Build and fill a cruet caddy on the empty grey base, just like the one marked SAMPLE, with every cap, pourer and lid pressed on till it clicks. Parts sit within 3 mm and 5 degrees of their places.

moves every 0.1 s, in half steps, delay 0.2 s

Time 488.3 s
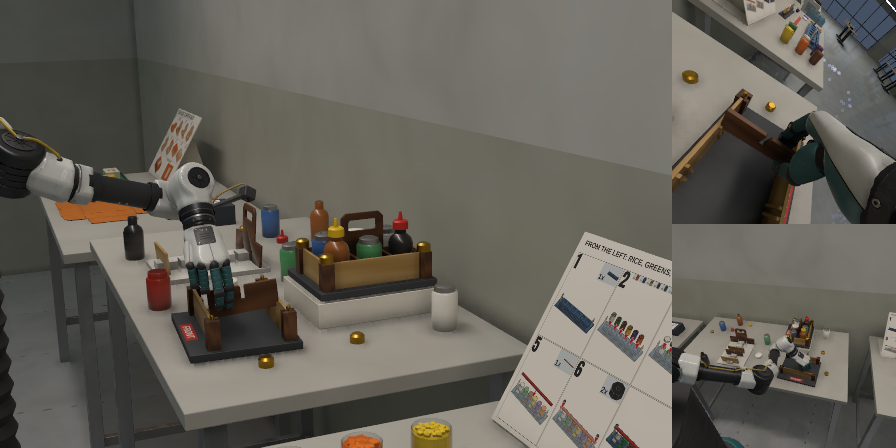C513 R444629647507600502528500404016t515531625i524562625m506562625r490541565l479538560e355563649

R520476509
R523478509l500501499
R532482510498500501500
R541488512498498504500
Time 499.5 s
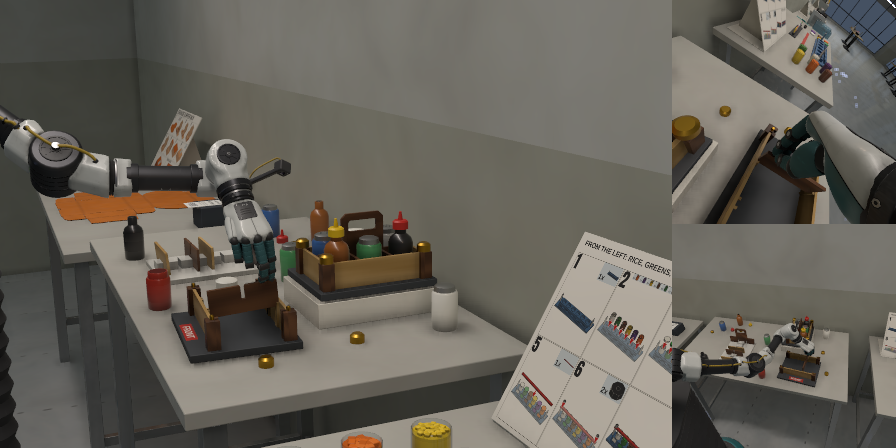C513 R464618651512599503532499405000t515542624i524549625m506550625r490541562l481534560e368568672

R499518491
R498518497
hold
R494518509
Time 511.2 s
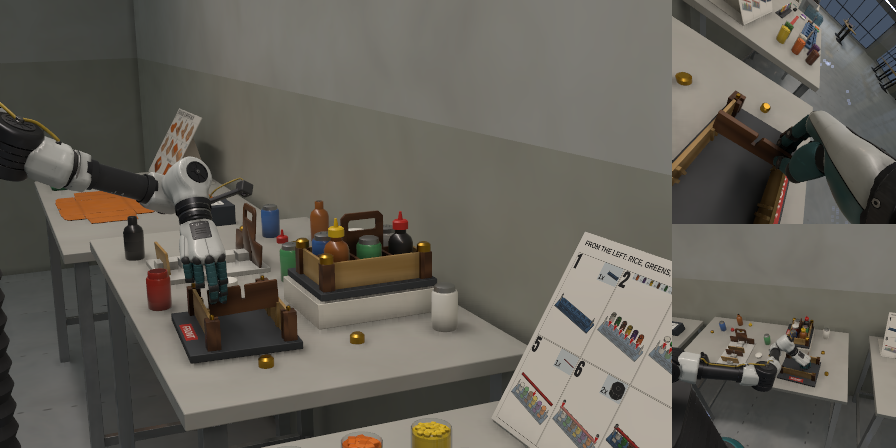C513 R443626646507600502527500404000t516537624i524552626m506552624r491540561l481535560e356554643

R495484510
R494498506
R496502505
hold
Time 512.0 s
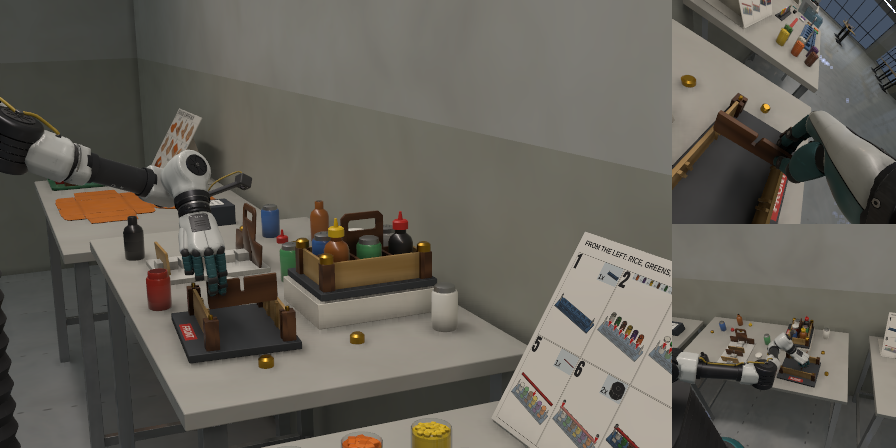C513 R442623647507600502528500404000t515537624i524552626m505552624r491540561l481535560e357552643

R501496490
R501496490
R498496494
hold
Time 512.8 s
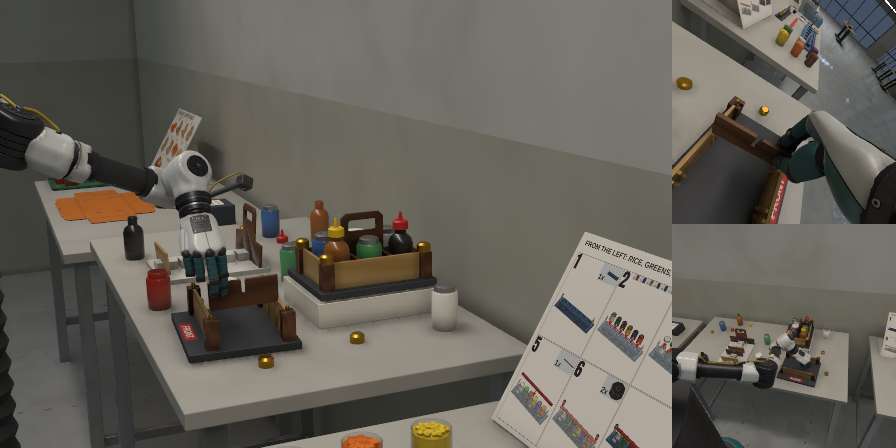C513 R443623645507600502528500404000t515537624i524551626m505552624r491540561l481535560e358551643

R494496506
R496496505
hold
hold
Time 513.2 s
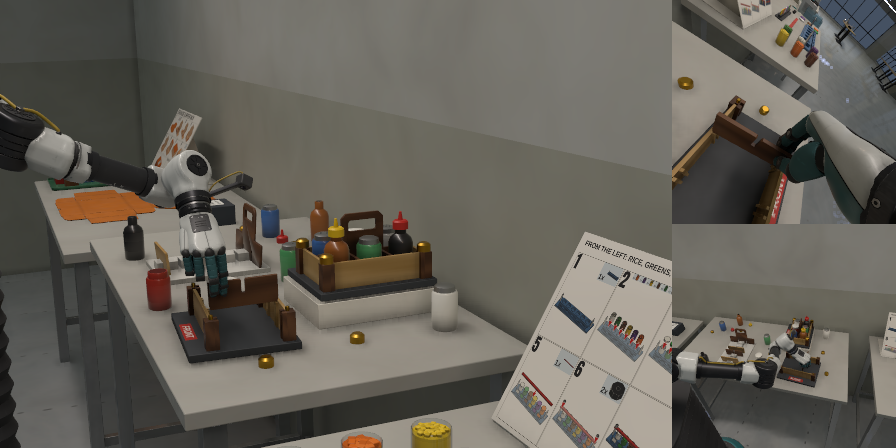C513 R443623646507600502528500404000t515537624i524551626m505552624r491540561l481535560e357551643

hold
R497486499
R497478499
R496482500496500500500
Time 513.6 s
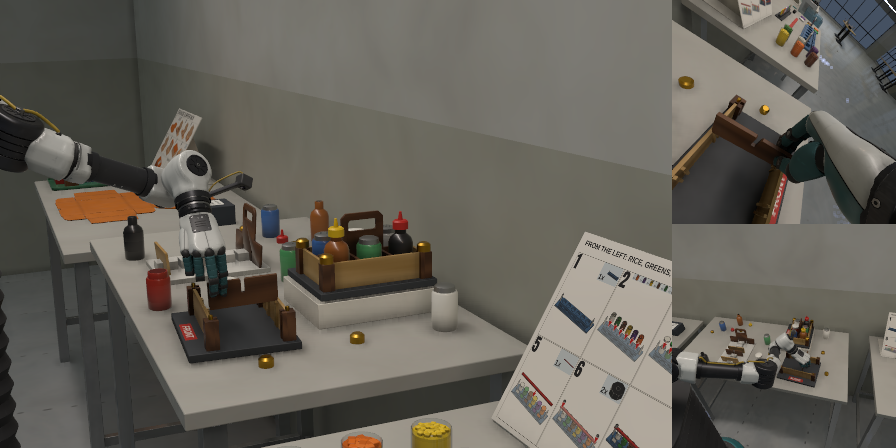C513 R443622646507600502527500404000t515537624i524551626m505552624r491540561l481535560e358550643

R494492502493500500500
R494496502491500501500
R494496499490500499500
R496496500
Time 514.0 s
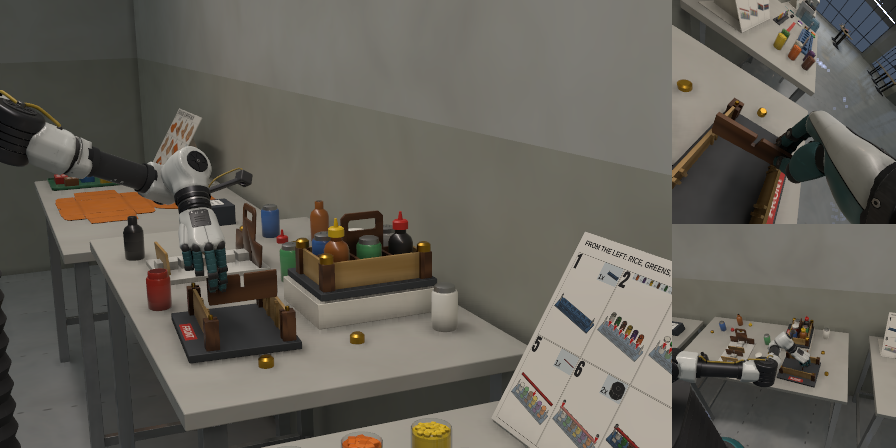C513 R442620646507600498528496404000t515537624i524551626m505552624r491540561l481535560e358551643

hold
hold
R496500500
R494504502498502501500
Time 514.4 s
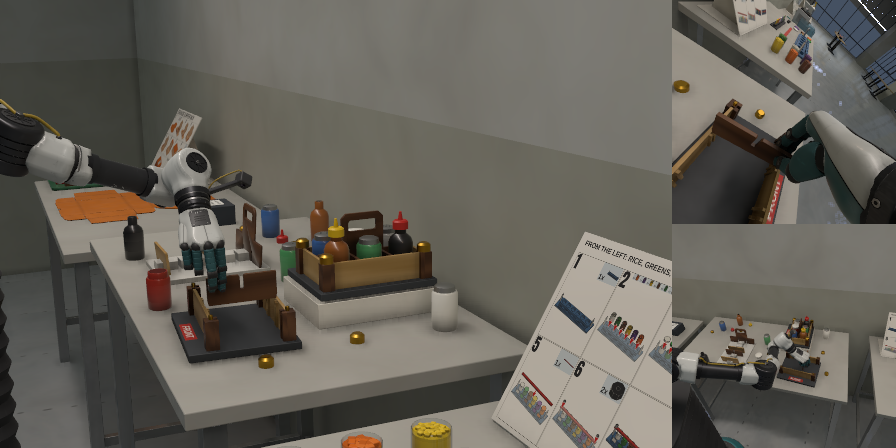C513 R442621645507600495527493404000t515537624i524551626m505552624r491540561l481535560e357554644

R497506502
R498508504
R497508502
R496508500
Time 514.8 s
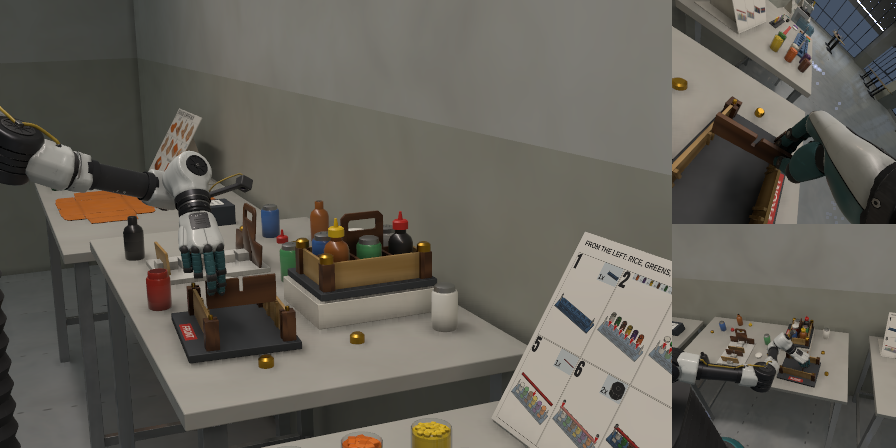C513 R442623646506600495527493404000t515537624i524551626m505552624r491540561l481535560e356559646

hold
hold
hold
R498500501
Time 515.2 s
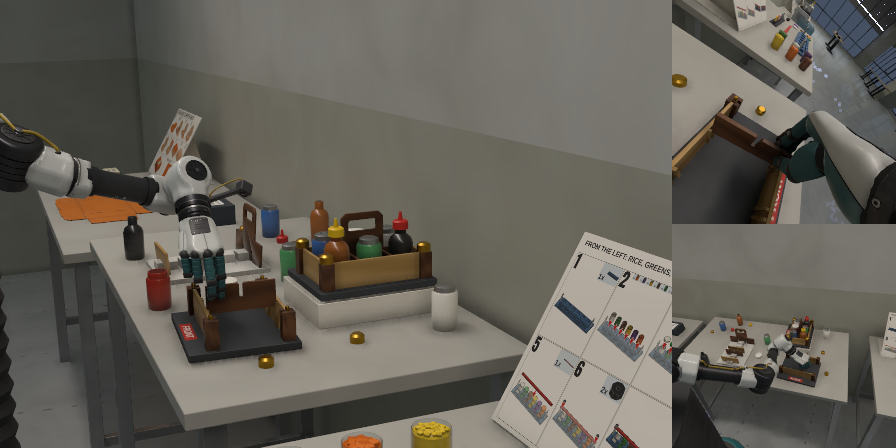C513 R442624645506600495527493404000t515537624i524551626m505552624r491540561l481535560e356560646

R498506501
R498508501502500499500
R498506501
R497502502
hold
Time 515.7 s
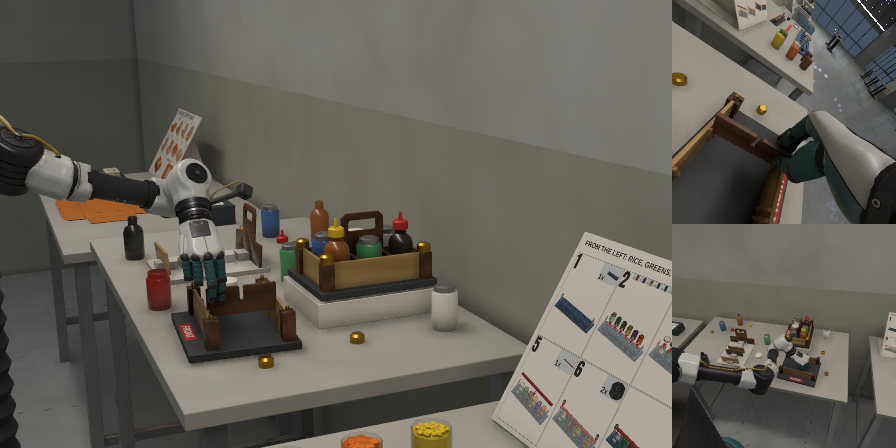C513 R442626645507600495527494404000t515537624i524551626m505552624r491540561l481535560e355563647

hold
R498496501
hold
R498498501
R498506501
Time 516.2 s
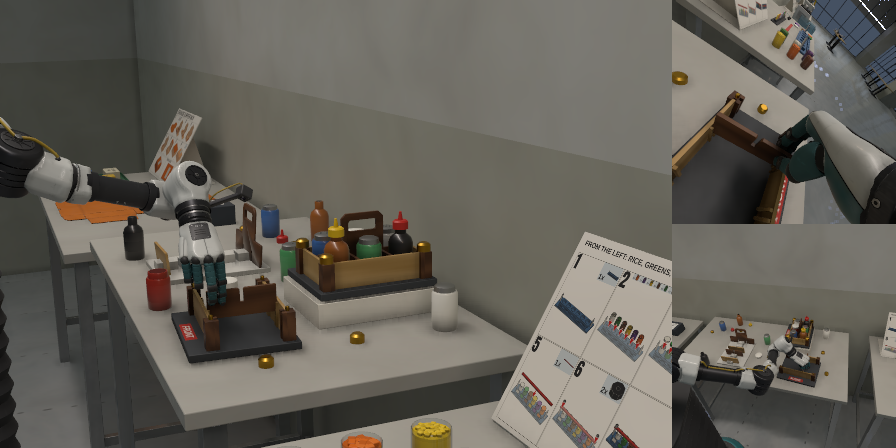C513 R442627645507600495527494404000t515537624i524551626m505552624r491540561l481535560e355563648

R498518501
R497524502
R497524502
R497520502
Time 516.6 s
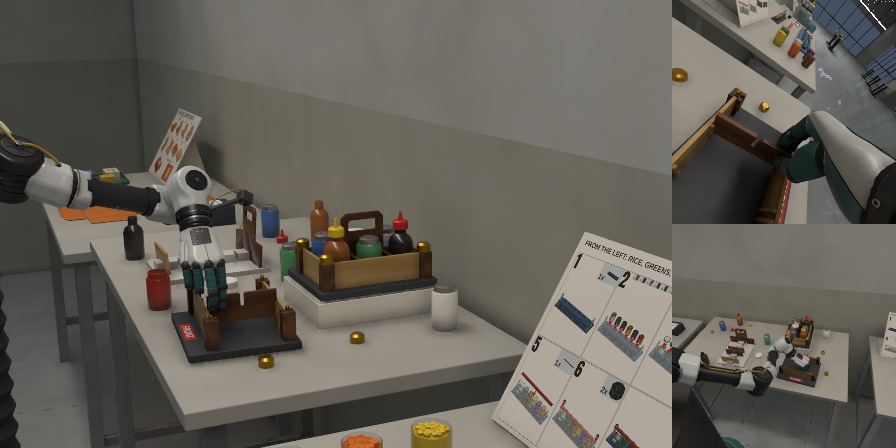C513 R442631645507600495527494404000t515537624i524551626m505552624r491540561l481535560e354567651

R497518502
R496510500
hold
hold
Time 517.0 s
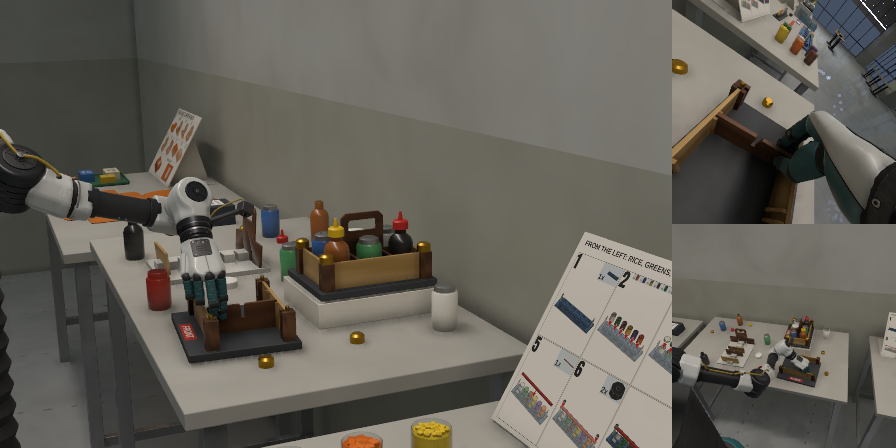C513 R442635645507600495527493404000t515537624i524551626m506552624r491540561l481535560e353571653

Rt502519493i497490496m500492496l499500500
Rt499500500i500499500m500499500l500501500
Rt500498500i500502500m500502500l501500500
Rt500496500i501506501m500504500l501500500
Rt500495499i500506498m500507500r500500501l500501500
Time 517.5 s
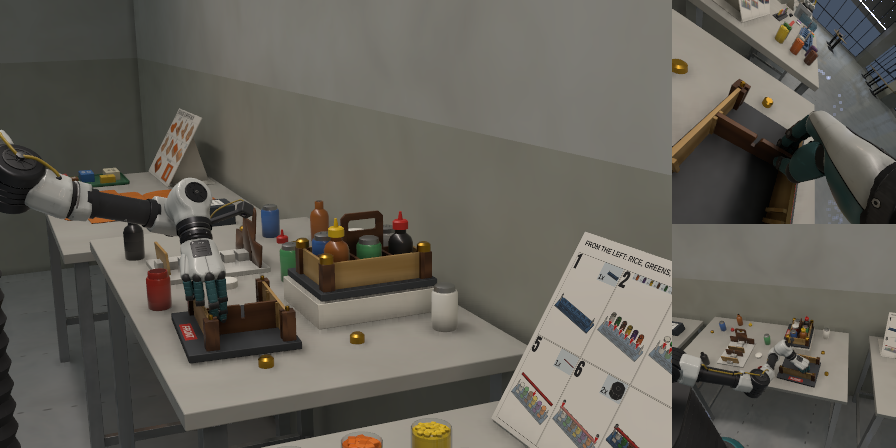C513 R442634645507600495527493404002t515535624i524552626m506553624r491540561l480535560e353571653

Rt500495500i500509499m500508501r500500502l499502499
Rt500499500i500506499m500507501l499503500
R499494503i500503501m500502501r500500502l499502499
Rr500500502l500502500
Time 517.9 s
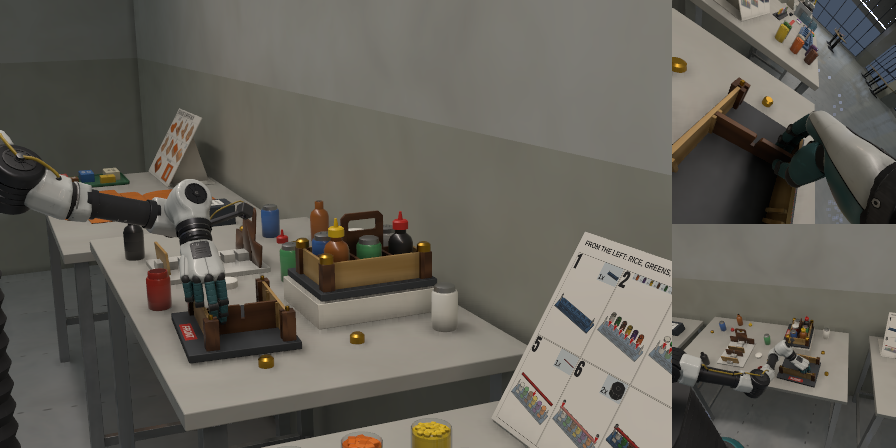C513 R442635645507600495527494404015t515530624i524560625m506561625r491540563l480536560e353571653

Rt500501500i500499500
Rr499500502l500501500
Rl500501500
R498484501
R498464501
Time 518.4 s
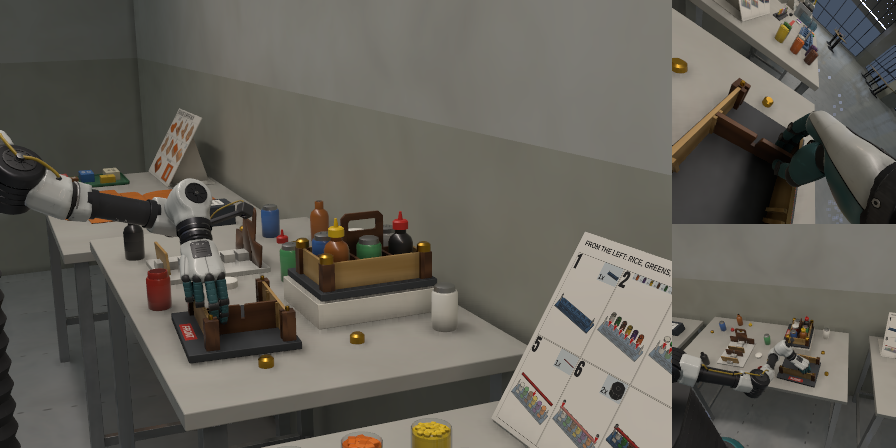C513 R442635645507600495527494404015t515532624i524561625m506561626r490540565l479539559e353571653

R498438501
R497416499
R499414529500488500500
R502430577499472503500
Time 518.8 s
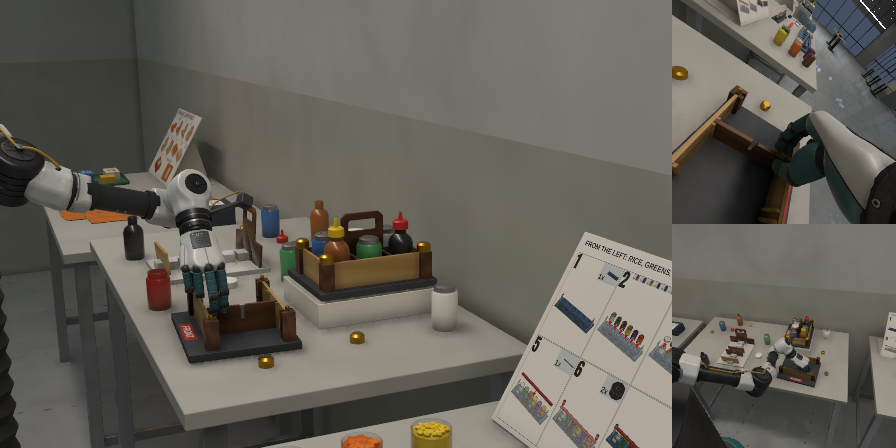C513 R442626645507600495527493404015t515532624i524561625m506561626r490540566l479539559e356559646

R502456612500460504500
R505476627502454503500
R506490629502452503500
R508496632501450502500
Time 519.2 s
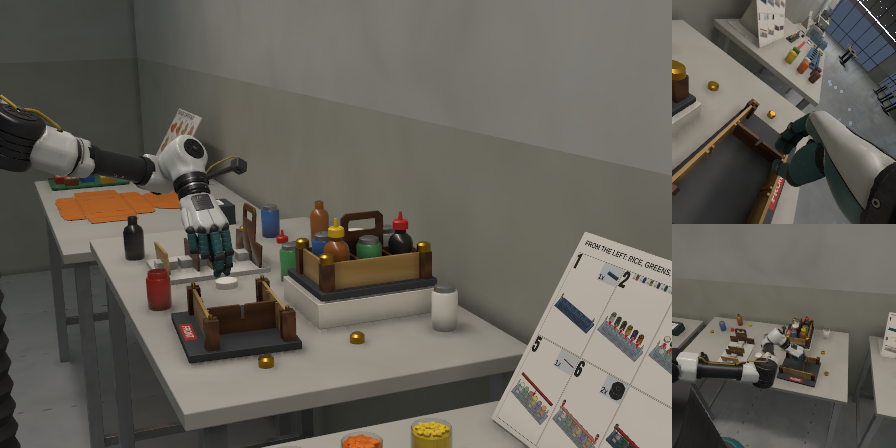C513 R443614662507600497547494412015t515532624i524561625m506561626r490540566l479539559e357558646

R508498632501450502500
R506500633499450503500
R498500631498450501500
R488500631500450500500
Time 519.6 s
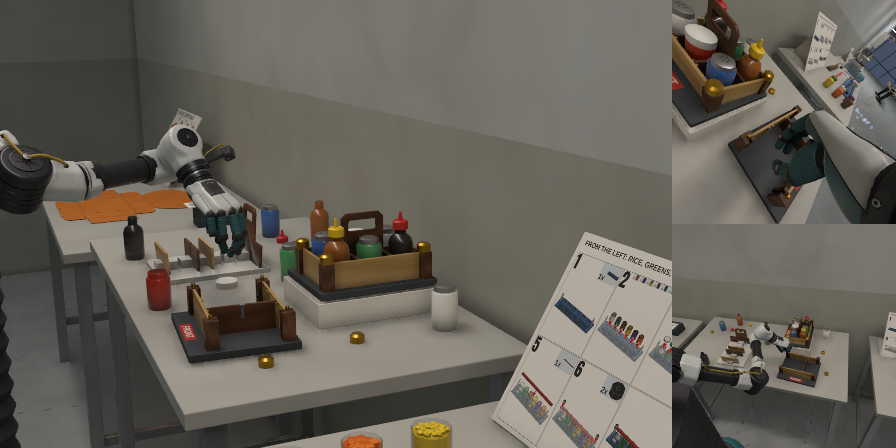C513 R445614690505600500576496435015t515532624i524561625m506561626r490540566l479539559e355579665

R478500630501450502500
R468502625499452503500
R458504621499452503500
R450506619501450502500
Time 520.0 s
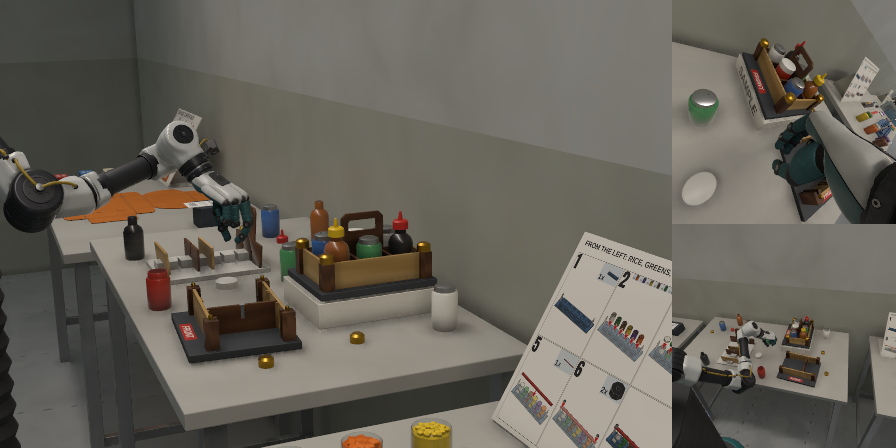C513 R442614718503600501594497466015t515532624i524561625m506561626r490540566l479539559e352590684

R447504621501450502500
R446504620498452501500
R447504619498452501500
R447510619498452501500
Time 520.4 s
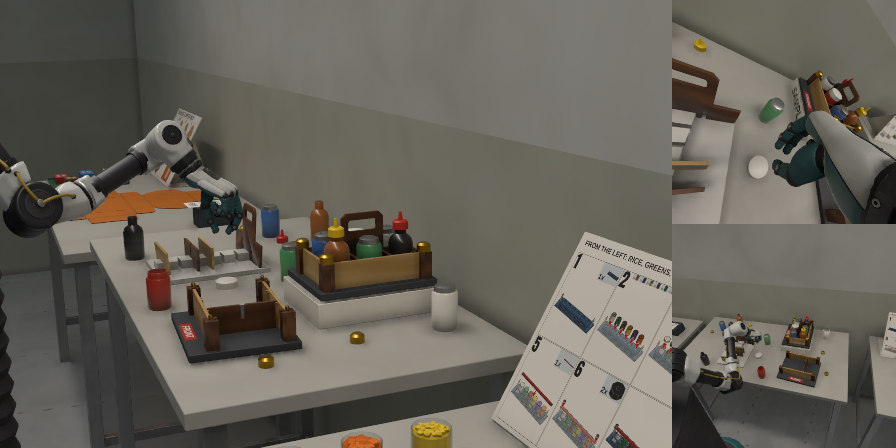C513 R432616744501600501600499502015t515532624i524561625m506561626r490540566l479539559e344596702

R456518599501458502500
R468532570501470502500
R482530535500484500500
R491516513
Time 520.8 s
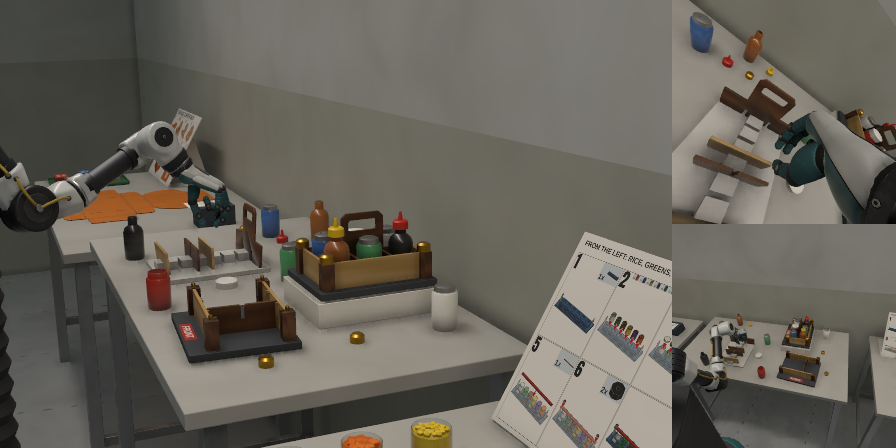C513 R422619767500600500594500534015t515532624i524561625m506561626r490540566l479539559e337598716

hold
hold
hold
hold
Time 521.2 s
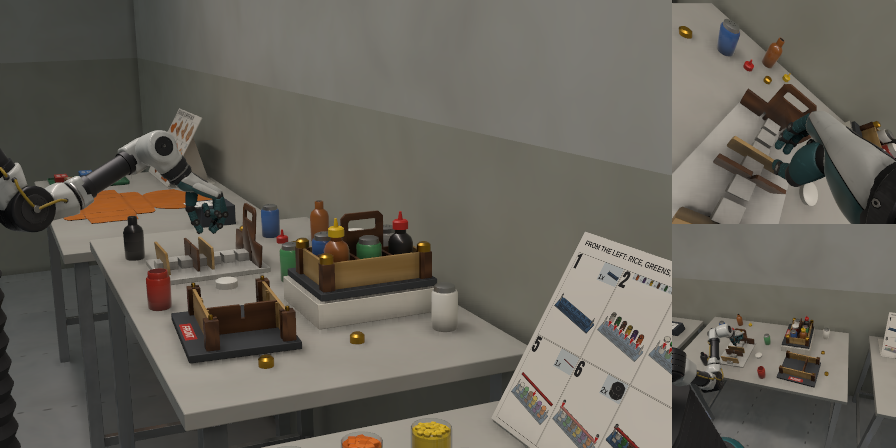C513 R421623770500600500593500538015t515532624i524561625m506561626r490540566l479539559e336598717

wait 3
R498518497
R498540497
R496546498
R497536499
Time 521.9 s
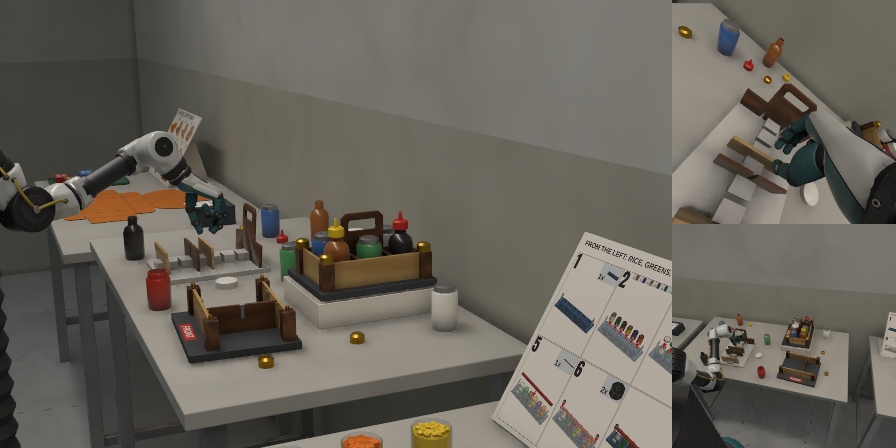C513 R421626769500600500593500538015t515532624i524561625m506561626r490540566l479539559e335599716

R497520499
hold
hold
R497496502
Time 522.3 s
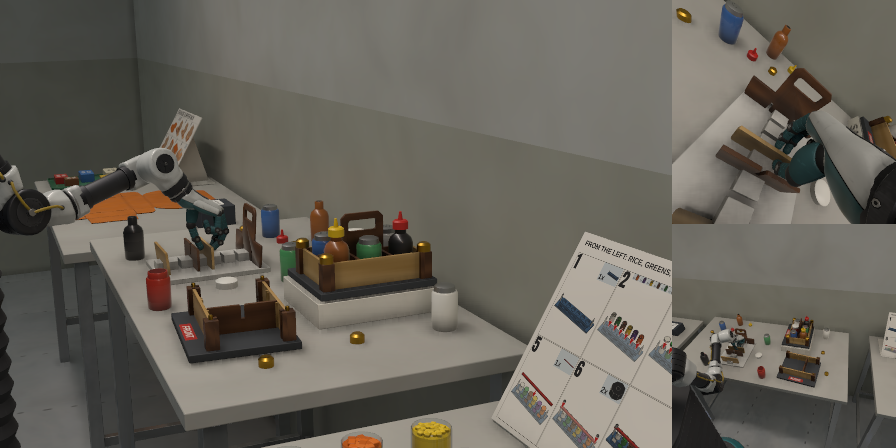C513 R421633769500600500593500538015t515532624i524561625m506561626r490540566l479539559e334599715

Rt500504501i500495500m500495500
hold
Rt500504500i500494500m500494500
Rt500506500i500494500m500494500
